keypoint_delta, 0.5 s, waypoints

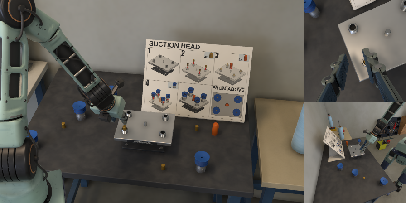R -119 975 1069, 15 85 51, 96 0 -28, 32. Base. Camera 1930, 0 64 77, 100 0 0

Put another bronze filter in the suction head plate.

R345549550435475515459475557 B500500500
